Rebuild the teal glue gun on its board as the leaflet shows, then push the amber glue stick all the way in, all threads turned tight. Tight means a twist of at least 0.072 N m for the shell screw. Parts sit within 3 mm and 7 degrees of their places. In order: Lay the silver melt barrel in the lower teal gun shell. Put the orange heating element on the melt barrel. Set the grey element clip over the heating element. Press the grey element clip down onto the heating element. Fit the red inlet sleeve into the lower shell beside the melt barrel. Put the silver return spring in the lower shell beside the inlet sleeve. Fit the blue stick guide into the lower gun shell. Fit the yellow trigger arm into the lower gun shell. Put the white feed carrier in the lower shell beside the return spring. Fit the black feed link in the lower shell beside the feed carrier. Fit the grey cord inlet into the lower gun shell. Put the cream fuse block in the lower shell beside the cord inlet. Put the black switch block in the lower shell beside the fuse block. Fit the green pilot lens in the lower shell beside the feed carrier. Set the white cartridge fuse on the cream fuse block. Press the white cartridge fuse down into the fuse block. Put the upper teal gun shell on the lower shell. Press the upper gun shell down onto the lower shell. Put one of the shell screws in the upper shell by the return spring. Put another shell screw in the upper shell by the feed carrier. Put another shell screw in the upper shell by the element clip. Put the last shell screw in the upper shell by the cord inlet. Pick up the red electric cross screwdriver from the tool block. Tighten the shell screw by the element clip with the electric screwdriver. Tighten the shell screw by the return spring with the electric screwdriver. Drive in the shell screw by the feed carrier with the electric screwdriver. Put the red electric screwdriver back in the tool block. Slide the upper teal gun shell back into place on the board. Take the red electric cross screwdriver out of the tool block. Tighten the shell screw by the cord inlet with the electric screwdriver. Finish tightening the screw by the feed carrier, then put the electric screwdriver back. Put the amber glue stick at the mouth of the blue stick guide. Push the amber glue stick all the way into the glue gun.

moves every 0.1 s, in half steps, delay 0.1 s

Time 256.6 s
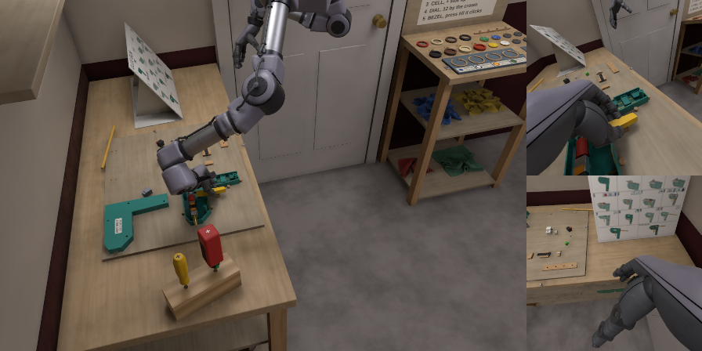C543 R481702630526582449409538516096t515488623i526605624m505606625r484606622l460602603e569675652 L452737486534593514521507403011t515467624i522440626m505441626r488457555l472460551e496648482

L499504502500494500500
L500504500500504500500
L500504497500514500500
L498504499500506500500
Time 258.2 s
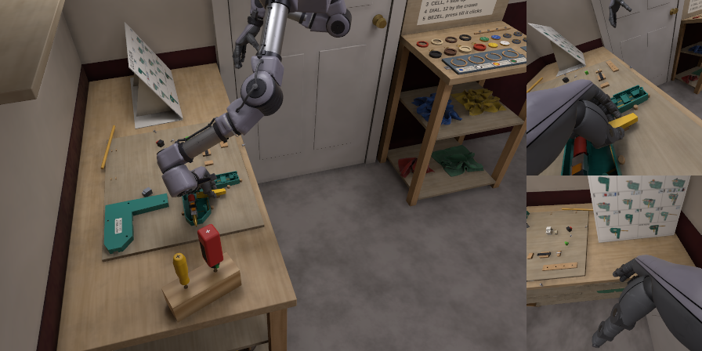C543 R481702631526582449409538516096t515488623i526605624m505606625r484606622l460602603e569675652 L452739486534593514521507402015t515469624i522439626m505439626r488457555l472460551e495649483

Lt500505500i501494500m500494500r500501503l500501502
Lm500495499r500501505l500501504
Lt500502500i500498499r500501505l500501504
Lr500501505l500501505
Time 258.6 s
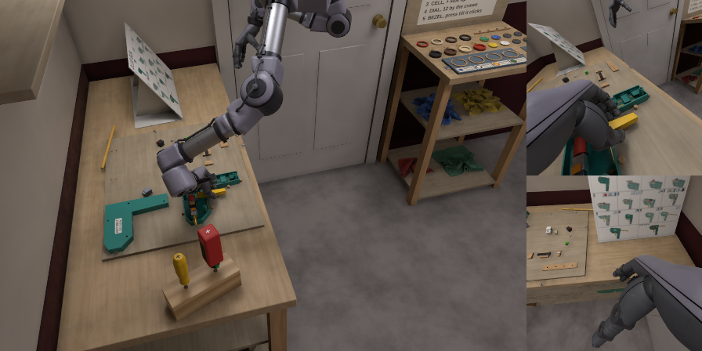C543 R481702631526582449409538516096t515488623i526605624m505606625r484606622l460602603e569675652 L452739486534593514521507402025t515474624i522433626m505434625r488458559l473461554e495649483

Lt500499500r500501505l500501504
Lr500501504l500501503
L500490500
L500480500
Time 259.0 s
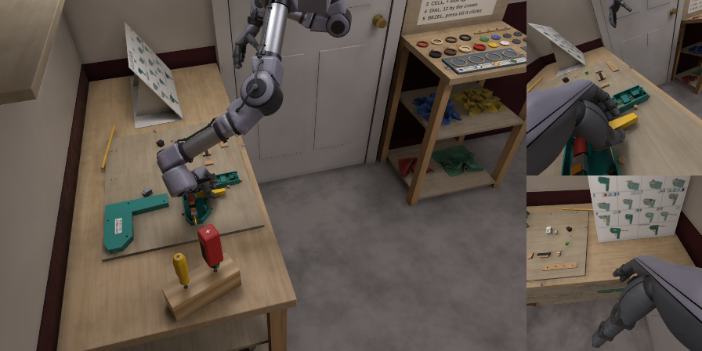C543 R481702631526582449409538516096t515488623i526605624m505606625r484606622l460602603e569675652 L452739486534593514521507402024t515473624i522434625m505433625r489459565l473462559e495649483

L501466498r500500501l500500501
L500462500
L500474500
L500490500
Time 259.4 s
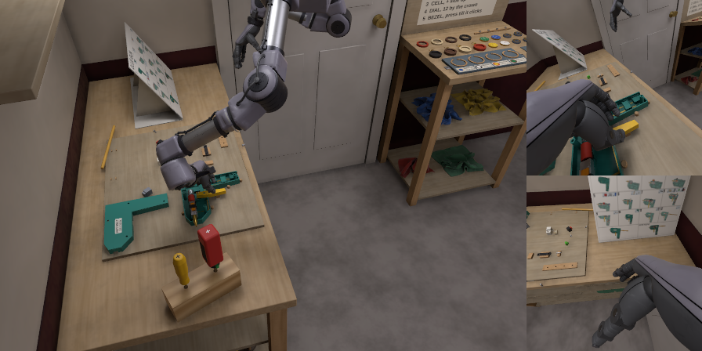C543 R481702630526582449409538516096t515488623i526605624m505606625r484606622l460602603e569675652 L452732486534593513521506402024t515473624i522434625m505433625r489460566l473462560e497643478

hold
hold
hold
Lt500504501i501494502m500504498
Lt500516502i502482503m500516486
